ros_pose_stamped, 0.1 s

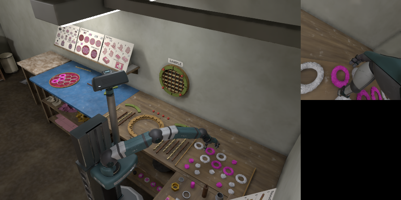R 482 662 63, 0 0 -100, 55 83 0, 81, tips 15 -1 124, 24 95 125, 6 95 126. Base. Camera 878 -536 1393, -52 62 -59, 77 64 -1
pose: {position: {x: 0.4823, y: 0.6624, z: 0.0633}, orientation: {x: 0.288, y: 0.958, z: -0.001, w: 0.000}}
gripper: {position: 0.0808}
thumb: {thumb_x: 0.0146, thumb_y: -0.0010, thumb_z: 0.1242}
index: {index_x: 0.0242, index_y: 0.0947, index_z: 0.1252}
middle: {middle_x: 0.0061, middle_y: 0.0948, middle_z: 0.1256}
base: {forward: 0.0000, left: 0.0000, turn_left: 0.000}

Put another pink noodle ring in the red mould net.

pose: {position: {x: 0.4825, y: 0.6640, z: 0.0570}, orientation: {x: 0.289, y: 0.957, z: -0.001, w: 0.001}}
gripper: {position: 0.0810}
thumb: {thumb_x: 0.0147, thumb_y: -0.0013, thumb_z: 0.1241}
index: {index_x: 0.0242, index_y: 0.0952, index_z: 0.1252}
middle: {middle_x: 0.0061, middle_y: 0.0949, middle_z: 0.1248}
base: {forward: 0.0001, left: 0.0000, turn_left: 0.000}
